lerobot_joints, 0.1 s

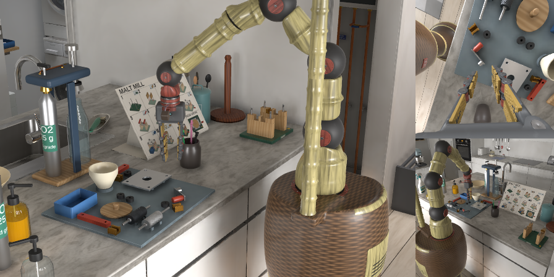R joints -23 1 31 99 -1 50 84, 489 196 160, 0 -2 -100, 86 51 -1, 35. Torso joints 254. Base. Camera -794 1714 990, 56 -75 -36, -80 -60 0
{"j1.pos": -23.5, "j2.pos": 1.0, "j3.pos": 30.5, "j4.pos": 99.1, "j5.pos": -1.1, "j6.pos": 49.8, "j7.pos": 83.6, "grip.pos": 27, "t1.pos": 253.8, "forward.pos": 0.0, "left.pos": 0.0, "turn_left.pos": 0.0}

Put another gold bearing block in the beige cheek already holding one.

{"j1.pos": -30.1, "j2.pos": 4.6, "j3.pos": 30.8, "j4.pos": 96.1, "j5.pos": -0.2, "j6.pos": 48.2, "j7.pos": 95.1, "grip.pos": 27, "t1.pos": 253.8, "forward.pos": 0.0, "left.pos": 0.0, "turn_left.pos": 0.0}
